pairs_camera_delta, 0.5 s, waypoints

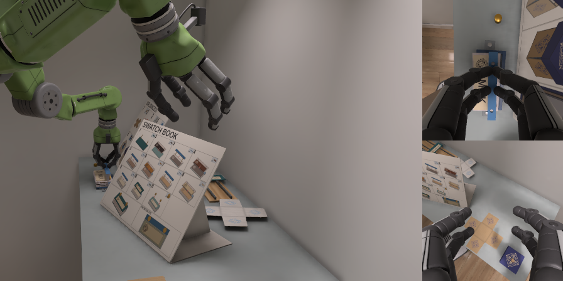R -21 -48 639, 32 68 66, 79 18 -58, 63, tips 18 -40 147, 18 40 147, -18 40 147, -18 -40 147. L -384 80 1462, -14 88 44, 94 -2 34, 0, tips 18 6 146, 18 -7 146, -18 -9 147, -18 10 147. Base. Camera 496, 6 -97 -22

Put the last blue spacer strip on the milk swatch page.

R: position x=+0 y=+0 z=+0 grip=+1 thumb thumb_x=+0 thumb_y=+0 thumb_z=+0 index index_x=+0 index_y=+1 index_z=+0 middle middle_x=+0 middle_y=+0 middle_z=+0 ring ring_x=+0 ring_y=+1 ring_z=+0 | L: position x=+7 y=+15 z=+6 rotation rx=-0.1 ry=+0.0 rz=+0.0 thumb thumb_x=+0 thumb_y=-3 thumb_z=-1 index index_x=+0 index_y=+3 index_z=-2 middle middle_x=+0 middle_y=+6 middle_z=-3 ring ring_x=+0 ring_y=-6 ring_z=-2 | base forward=+0 left=+0 turn_left=+0.0
